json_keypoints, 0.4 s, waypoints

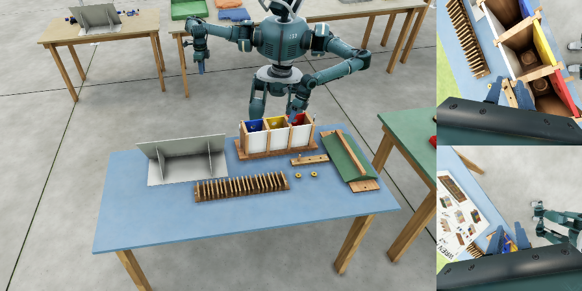R 431 -382 392, 1 -1 -100, -100 -2 -1, 24. L 548 104 218, 30 -28 -91, -90 25 -37, 30. Base. Camera 1774 73 1203, -69 -20 -69, -23 97 -5
{"right": {"points": [430.0, -381.3, 511.5, 452.6, -381.6, 391.6, 408.9, -382.7, 391.4]}, "left": {"points": [512.9, 136.9, 327.8, 526.1, 109.8, 209.0, 570.7, 97.2, 227.3]}, "base": [0.0, 0.0, 0.000]}

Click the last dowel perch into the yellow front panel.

{"right": {"points": [429.9, -381.0, 511.6, 452.6, -381.4, 391.8, 408.8, -382.5, 391.5]}, "left": {"points": [565.4, 191.4, 321.8, 568.7, 135.1, 213.1, 617.2, 139.3, 223.7]}, "base": [0.1, -0.1, 0.000]}
